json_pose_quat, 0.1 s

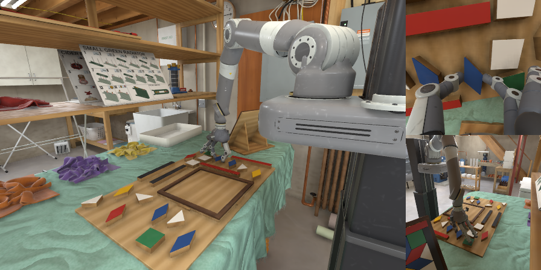R 524 -391 828, 5 -2 -100, 95 -30 5, 38, tips 0 -32 176, 30 118 163, 0 30 178, -30 118 163. Base. Camera 37 599 1259, 50 -83 -26, -86 -51 -2
{"arm": {"position": [0.524, -0.391, 0.828], "rotation": [0.021, 0.806, 0.591, 0.015], "gripper": 0.038, "thumb": [0.000, -0.032, 0.176], "index": [0.030, 0.118, 0.163], "middle": [0.000, 0.030, 0.178], "ring": [-0.030, 0.118, 0.163]}, "base": [0.000, 0.000, 0.000]}

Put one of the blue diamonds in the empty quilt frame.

{"arm": {"position": [0.524, -0.391, 0.839], "gripper": 0.023, "thumb": [0.000, -0.030, 0.175], "index": [0.030, 0.119, 0.162], "middle": [0.000, 0.027, 0.177], "ring": [-0.030, 0.119, 0.162]}}
